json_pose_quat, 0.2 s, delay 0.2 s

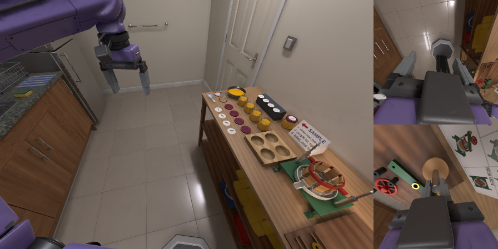R -70 -794 135, 0 0 -100, -17 -98 0, 21. L 493 226 483, 0 0 -100, 0 -100 0, 94. Base. Camera 129 6 708, 70 8 -71, 11 -99 0
{"right": {"position": [-0.070, -0.794, 0.135], "rotation": [0.002, 0.996, -0.087, 0.001], "gripper": 0.021}, "left": {"position": [0.493, 0.226, 0.483], "rotation": [0.001, -1.000, 0.000, -0.001], "gripper": 0.094}, "base": [0.000, 0.000, 0.000]}

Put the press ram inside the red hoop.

{"right": {"position": [0.031, -0.751, 0.205], "rotation": [0.000, 1.000, 0.013, 0.000], "gripper": 0.000}, "left": {"position": [0.494, 0.228, 0.482], "rotation": [0.000, -1.000, 0.000, 0.000]}}
